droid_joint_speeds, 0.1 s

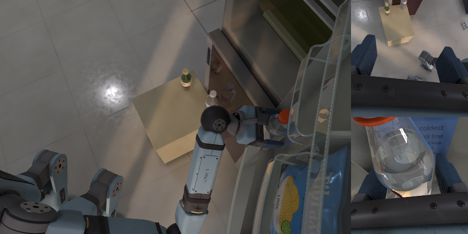R joints 12 52 19 107 -13 -91 -129, 489 -783 1059, 24 -92 -30, -97 -25 0, 75. L joints 98 27 -47 98 -79 86 14, 526 64 1364, 25 -72 -65, -92 -39 8, 94. Torso joints 207. Camera 214 -645 1732, 32 19 -93, 32 -94 -8

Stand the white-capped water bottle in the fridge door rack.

[-0.06, -0.05, -0.04, 0.21, -0.06, -0.17, 0.03, 0.21, 0.00, 0.00, 0.00, 0.00, 0.00, 0.00, 0.00, 0.00, 0.000]
